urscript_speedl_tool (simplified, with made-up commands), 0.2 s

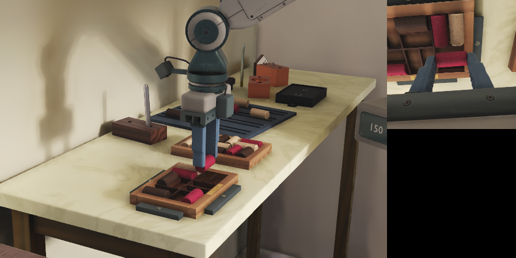R 28 372 1034, 0 100 0, 43 0 90, 43. Base. Camera 1248, 1 30 95, 100 -2 0

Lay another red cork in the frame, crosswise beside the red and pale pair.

speedl(in_tool([-0.003, -0.006, 0.010, -0.03, -0.01, 0.01]), a=5)
rq_move(170)
set_base([0.000, 0.000, 0.00])
